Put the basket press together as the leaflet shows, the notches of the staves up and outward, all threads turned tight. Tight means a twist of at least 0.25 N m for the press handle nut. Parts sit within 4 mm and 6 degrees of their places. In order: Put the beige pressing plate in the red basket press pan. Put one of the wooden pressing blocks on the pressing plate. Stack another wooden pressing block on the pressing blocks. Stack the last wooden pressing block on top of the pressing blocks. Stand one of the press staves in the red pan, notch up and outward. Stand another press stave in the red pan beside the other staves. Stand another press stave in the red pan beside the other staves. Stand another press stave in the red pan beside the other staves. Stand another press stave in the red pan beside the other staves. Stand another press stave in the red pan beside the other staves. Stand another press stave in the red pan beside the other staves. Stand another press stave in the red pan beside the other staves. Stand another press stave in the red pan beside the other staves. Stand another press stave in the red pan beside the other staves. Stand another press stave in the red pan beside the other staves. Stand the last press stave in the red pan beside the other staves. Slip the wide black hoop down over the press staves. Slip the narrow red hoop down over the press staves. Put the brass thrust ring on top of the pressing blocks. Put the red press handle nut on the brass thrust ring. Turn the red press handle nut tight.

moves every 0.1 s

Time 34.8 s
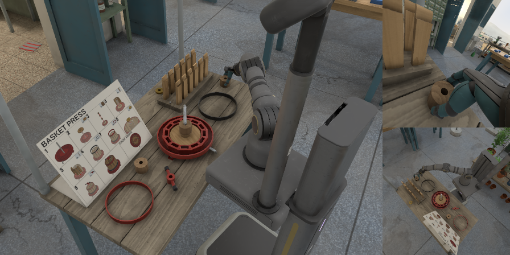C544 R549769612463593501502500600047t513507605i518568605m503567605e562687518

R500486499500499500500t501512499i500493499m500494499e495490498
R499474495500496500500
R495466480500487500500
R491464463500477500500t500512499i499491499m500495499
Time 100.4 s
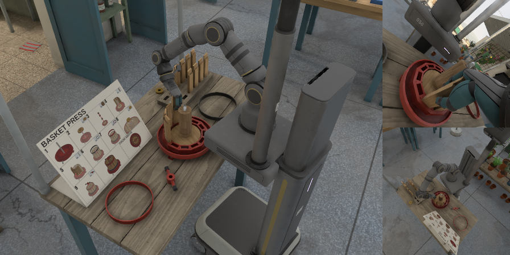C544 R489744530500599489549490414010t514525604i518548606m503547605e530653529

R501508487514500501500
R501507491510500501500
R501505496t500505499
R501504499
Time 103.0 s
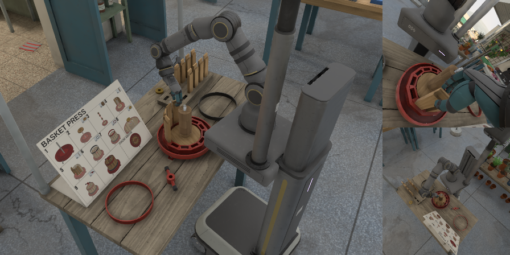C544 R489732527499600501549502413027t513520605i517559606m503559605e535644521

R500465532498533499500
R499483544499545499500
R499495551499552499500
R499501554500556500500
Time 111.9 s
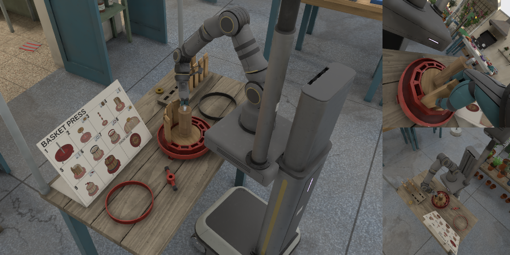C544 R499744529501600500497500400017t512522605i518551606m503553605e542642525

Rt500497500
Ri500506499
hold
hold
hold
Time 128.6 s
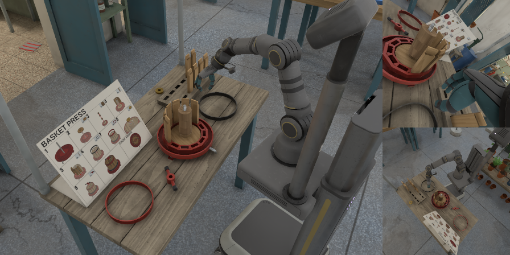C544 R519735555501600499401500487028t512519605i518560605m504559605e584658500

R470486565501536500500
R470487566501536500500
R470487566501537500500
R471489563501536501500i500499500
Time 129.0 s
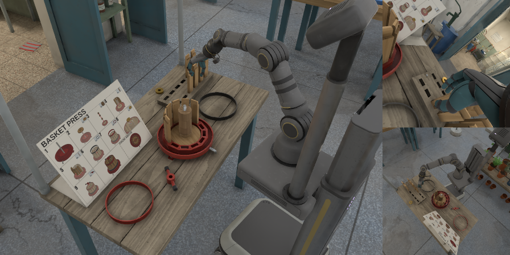C544 R510731575501600499404501527028t512519605i518560605m504559605e576664506

R475503554501531501500
R480520542501524501500
R487538526501515500500
R494548514
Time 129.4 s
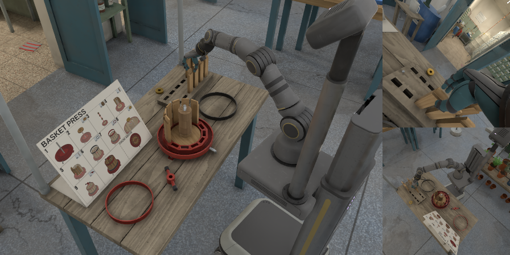C544 R504737588500600499414501550027t512519605i518559605m504559605e568674512

R498548505
R500541501
R500526500
hold
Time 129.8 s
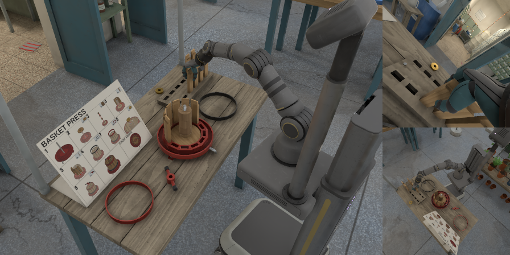C544 R503749589500600500414501551027t512519605i518559605m504559605e566678515

R501504500
hold
hold
hold
Rt500506500i500496500m500495500
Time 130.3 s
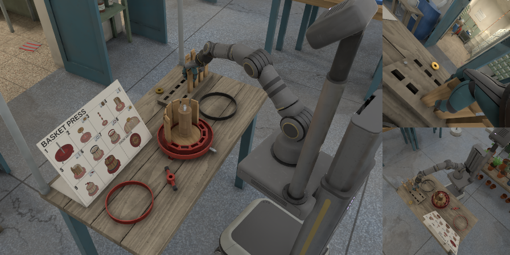C544 R504750589500600500414500551027t512520605i518559605m504559605e566678515

hold
Ri500496500m500495500
Rt500505500i500495500m500495500
Rt500505500m500495500
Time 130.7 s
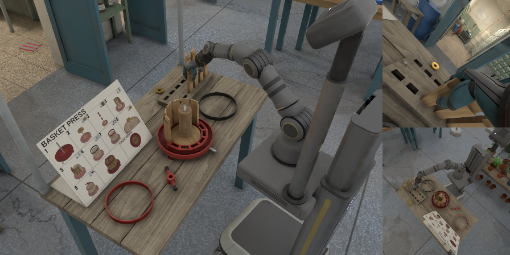C544 R504750589500600500414500551014t513526605i518553605m504553605e566678515

Rt500505500i500495500m500495500
Rt500505500i500495500m500495500
Rt500502499i500499499m500499499
Rt500505498i499498499m500499499
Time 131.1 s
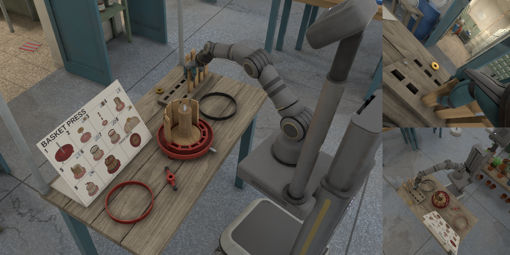C544 R504750589500600500414500551010t513527605i518551605m504550606e566678515

Ri499499499
R500492500t500506498i500497499m500497499e498498497
R500479500e499494494
R501461498e501488489
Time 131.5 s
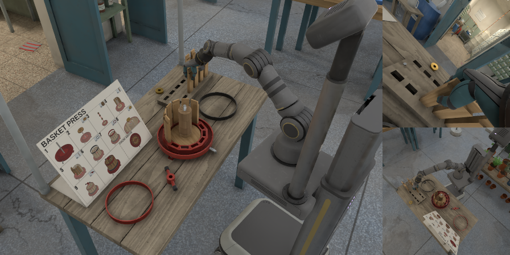C544 R504747589500600500414500551010t513528604i518551605m504550605e566678514

R502446495500502501500
R507444483501505501500
R513456465502511501500
R519474447502516501500
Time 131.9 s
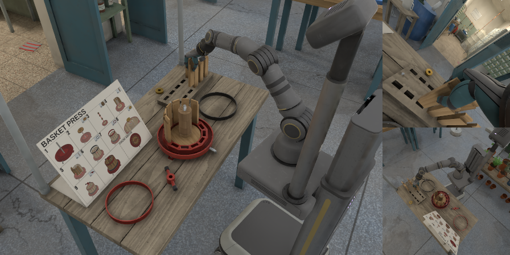C544 R505732585499600501417499555010t513528604i518551605m504550605e568669507

R524488436502519501500
R526496433502520501500
R526499433503520501500
R524500436503520501500
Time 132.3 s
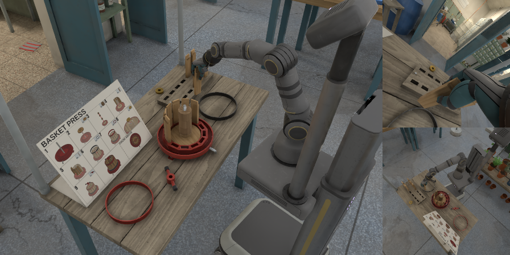C544 R514729562499600505432496573010t513528604i518551605m504550605e578656487

R521500441502518501500e542482465
R519500446501516500500e548486484
R519501449501515500500e557490507
R519502449502516500500e559496522
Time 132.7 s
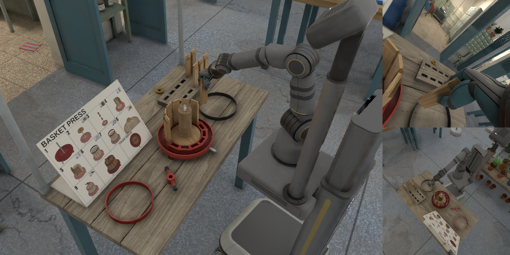C544 R520730544499600506446495584010t513528604i518551605m504550605e593651479

R520501446503517500500e553500526
R520499442504519500500e542503521
R521497438505520500500
R520497434505521500500
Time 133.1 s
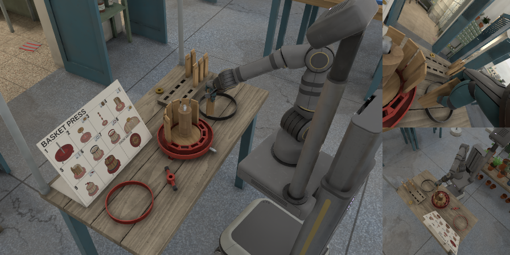C544 R527730525500600509464491593010t513528604i518551605m504550605e608651487

R517497431504522500500
R509498429504522499500
R499499429503522499500
R486499431503522498500
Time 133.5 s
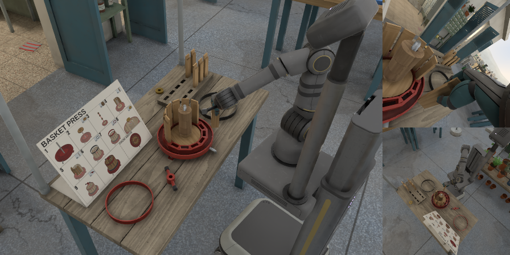C544 R529729504503599514487487598010t513528604i518551605m504550605e605651483

R474500434503522498500
R461500439503522498500
R451501446503522498500
R442501457502522498500e430533443
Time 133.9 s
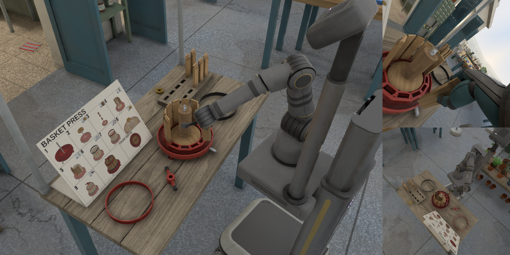C544 R520729486508598516508484598010t513528604i518551605m504550605e586653467

R436501468502522498500
R431501482502521499500
R431502496502521499500
R436504518502521499500
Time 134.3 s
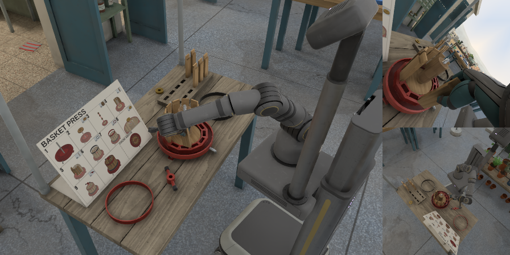C544 R497729478514598516534480592010t513528604i518551605m504550605e563669453

R447508534501519498500
R464516536501514499500
R480522528500509499500
R492518515
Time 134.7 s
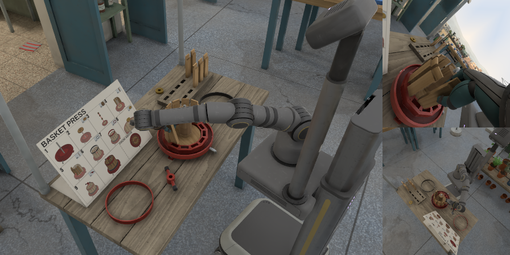C544 R485734487519597514548478585010t513528604i518551605m504550605e545689460

hold
hold
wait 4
R501499502
hold
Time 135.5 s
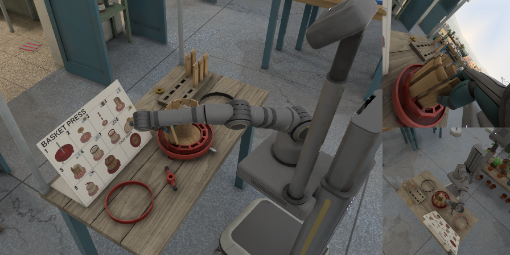C544 R484736488519597514548478585010t513528604i518551605m504550605e544691461

hold
hold
hold
R502500501499497500500
R504501500498494499500
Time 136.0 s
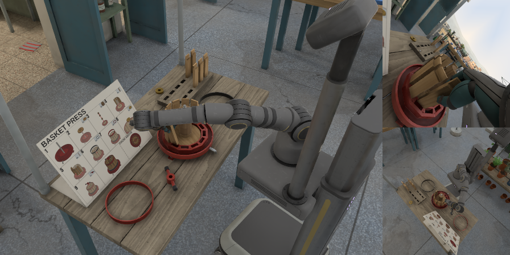C544 R485736489519597514548479585010t513528604i518551605m504550605e544691461

R504503500498494499500
R503505500
R501505500
R498504500
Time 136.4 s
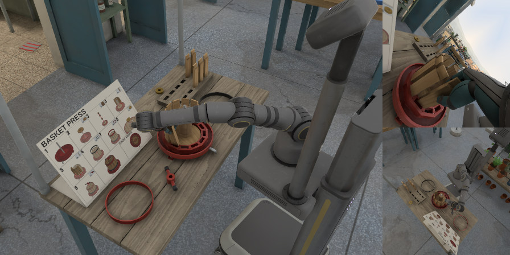C544 R485737488519597513543480588010t513528604i518551605m504550605e546688459

R497503500
R496503500
R496503500
R497502501499500501500
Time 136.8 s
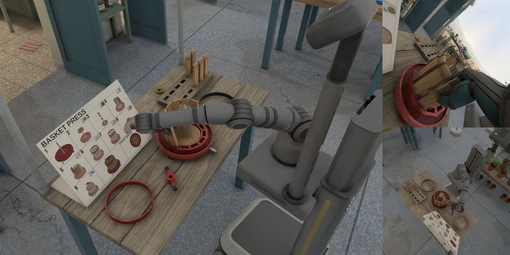C544 R484739488519597513543480588010t513528604i518551605m504550605e545690460

R503503504497500505500
R509504508493500510500
R514506511491500513500
R516507511490501514500
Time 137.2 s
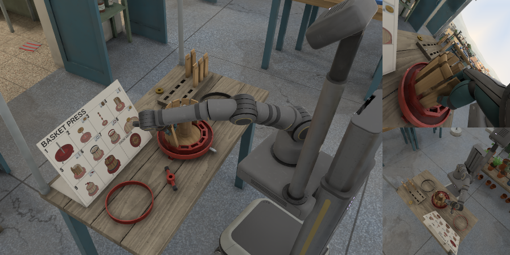C544 R485740490511599508544488589010t513528604i518551605m504550605e548683460

R514508509492501511500
R510508506494501508500
R505507503
R502505502
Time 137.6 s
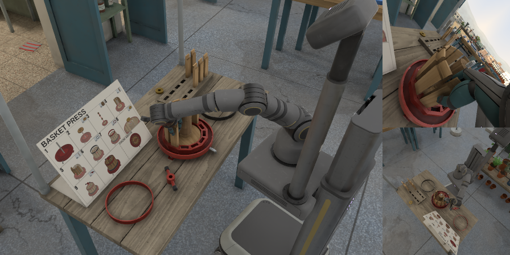C544 R489743491501600500546499589010t513528604i518551605m504550605e554675460

R501503501
hold
hold
hold
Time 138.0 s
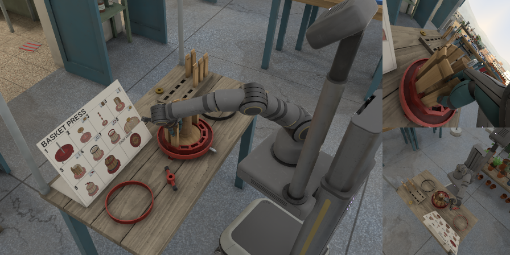C544 R489744491501600500546500589010t513528604i518551605m504550605e554675460

R500499501
hold
hold
hold
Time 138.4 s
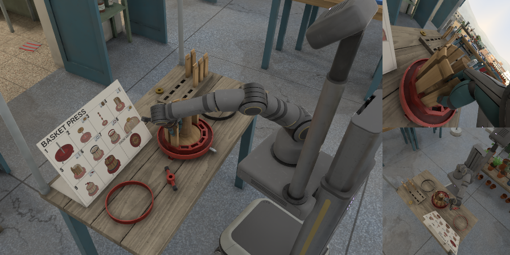C544 R489744491501600500546500589010t513528604i518551605m504550605e554675461

hold
hold
hold
hold
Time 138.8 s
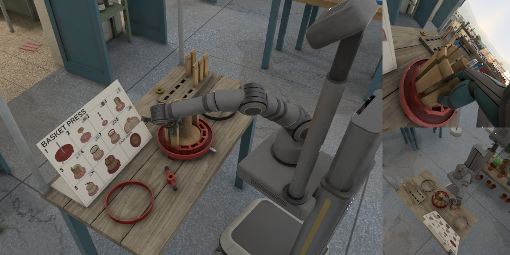C544 R489744492501600500546500589010t513528604i518551605m504550605e554675461

hold
hold
hold
Rt500503500i499498500m500498499
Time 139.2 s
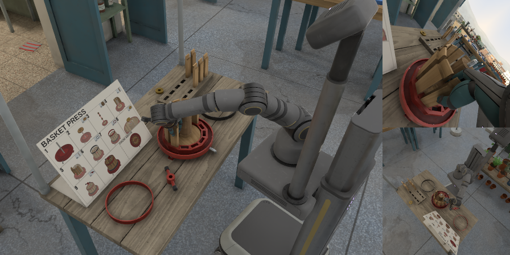C544 R489744492501600500546500589010t513528604i518551605m504550605e554675461

Rt500501500i500499500m500499500
Rt500499500i500501500m500501500
Ri500502500m500502500
Rt500498500i500503500m500503500
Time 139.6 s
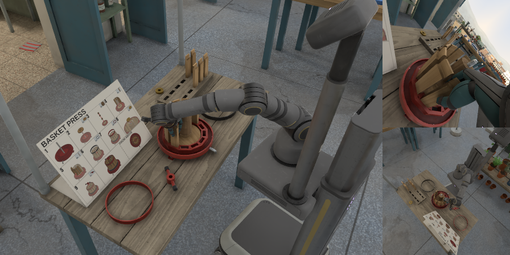C544 R489744492501600500546500589013t513527605i518552605m504552606e554675461

Rt500497500i500503500m500503500
Rt500494500i500506500m500507500
hold
Rt500496500i500503500
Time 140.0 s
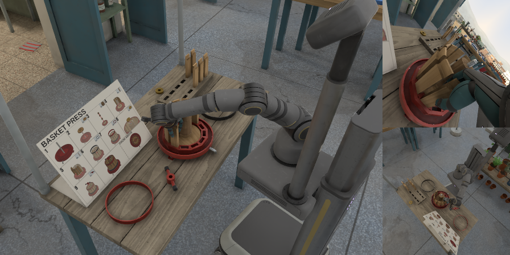C544 R489744492501600500546500589024t512522605i518558605m503558606e554675461

hold
hold
hold
R501496501i500501500
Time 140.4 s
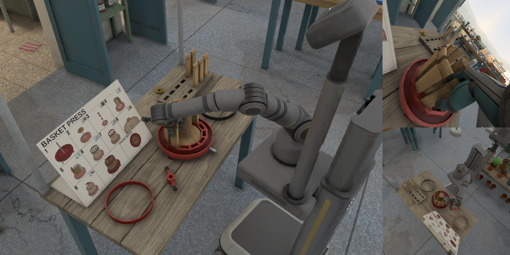C544 R489744492501600500546500589026t512520605i518558605m503559606e554675461

R501484501
R500468501t500499500
R500451501
R499444506500498501500
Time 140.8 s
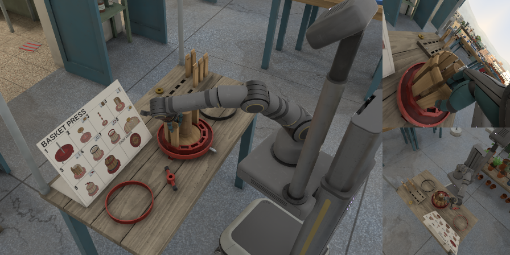C544 R489734492501600500546500589027t512520605i518559605m503559606e555673461

R497451523500491501500
R494466542500484501500
R492483559500479500500
R492493568500476500500
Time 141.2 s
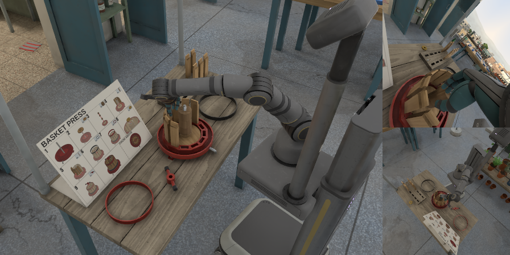C544 R487723504500600500531500595027t512520605i518559605m503559606e558669465

R495498571500474500500
R500499572500472500500
R506499572500472500500
R510499572500472500500
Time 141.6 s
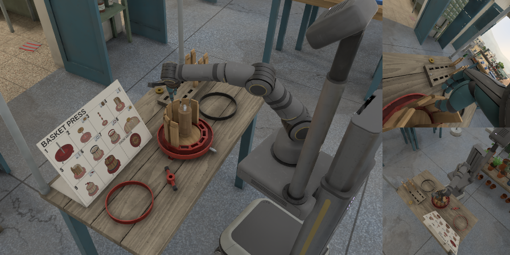C544 R486723526501600499502501600027t512520605i518559605m503559606e561665473

R515500572501472501500
R517500571501472501500
R520500570501472501500
R522499569500472501500
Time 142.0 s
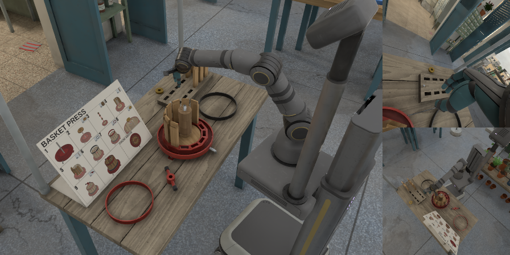C544 R491723548500600500471500596027t512520605i518559605m503559606e566662482

R524499569500472500500
R525499568500472500500
R526499568501472500500
R526499568501472501500
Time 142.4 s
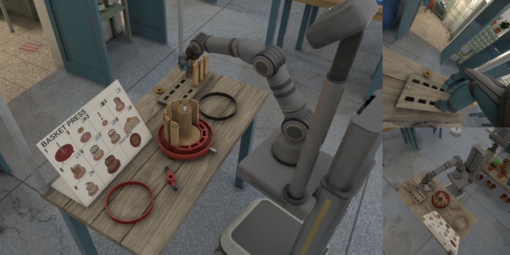C544 R499723570501600500444501583027t512520605i518559605m503559606e571662495

R526499569500472501500
R526501568500472501500
R525507566500473500500
R524516559501476501500
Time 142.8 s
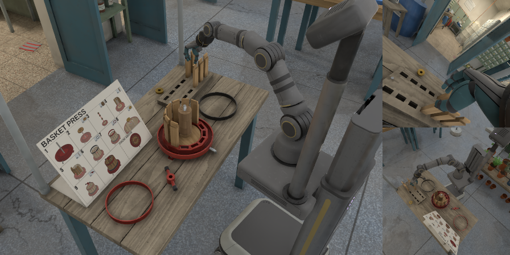C544 R505723588500600499424501565027t512520605i518559605m503559606e575669512

R518531544501482501500
R512545527500489501500
R506554513
R502555505500498500500
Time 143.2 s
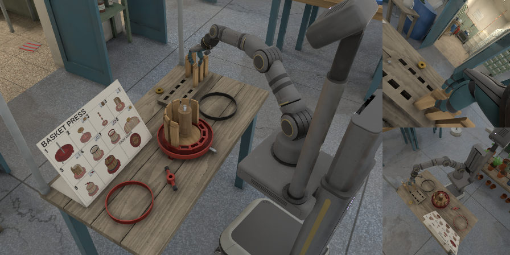C544 R510737600500600500414500552027t512520605i518559605m503559606e577680524

R501548501
R500537500
R500523499
hold
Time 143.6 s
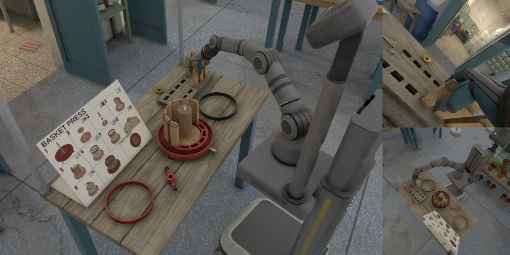C544 R510749600500600500414500551027t512520605i518559605m503559606e576683526

hold
hold
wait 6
Rt501505500i500496500m500495500
Rt501506500i500495500m500494500
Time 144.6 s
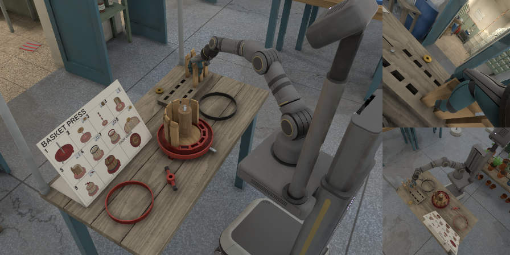C544 R510749600500600500414500551025t512520605i518558605m503558606e576683526

Rt500506500i500495500m500494500
Rt500505500i500495500m500494500
Rt500505500i500495500m500494500
Rt500505500i500495500m500494500
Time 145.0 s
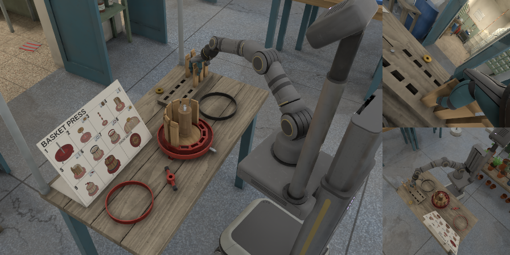C544 R510749600500600500414500551013t513526605i518553605m503551606e576683526

Rt500501500i500494500m500499500
Rt500503499i500498500m500498499
Rt500507498i499498499m500497498
hold
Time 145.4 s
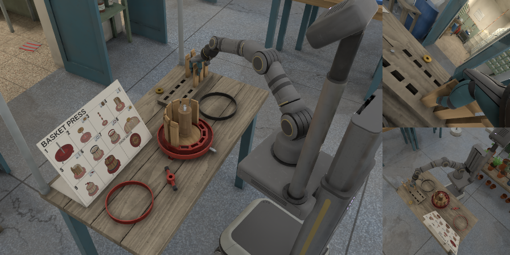C544 R510749600500600500414500551010t513527605i518550606m503549606e576683526

R500496500
R500483500i500497499
R501468498
R503454491501502500500
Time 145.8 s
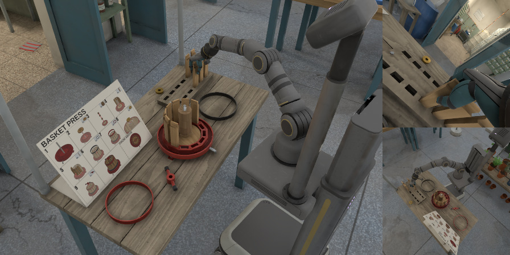C544 R510747600500600500414500551010t513528605i518550606m503549606e577682526

R505451479501504500500
R509463460502508501500
R513478444502511502500
R517490433502514502500
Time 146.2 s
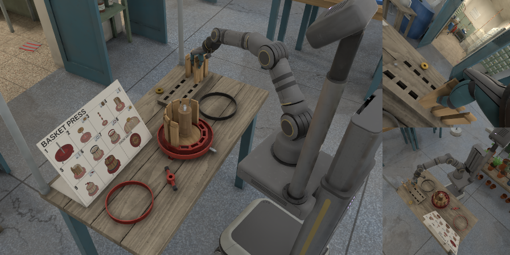C544 R512733590499600502418498557010t513528605i518550606m503549606e580668515

R518495429502515501500
R518497428502515501500
R518497428503515501500
R517497428503515501500
